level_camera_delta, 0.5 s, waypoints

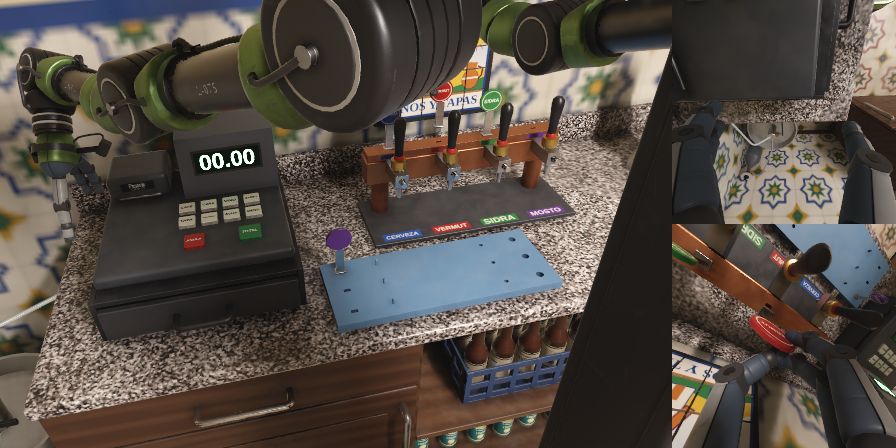R 194 481 1133, -14 97 -18, -57 -23 -78, 0, tips 0 -1 142, 12 9 146, -12 -5 140. L -480 538 786, 0 100 0, 9 0 -100, 126, tips 0 75 145, 12 -74 147, -12 -74 147. Base. Camera 1687, -2 60 80, 100 4 0

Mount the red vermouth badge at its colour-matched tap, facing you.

R498501500500499500500t500529479i500461471m500482486 L501499500 B500500500
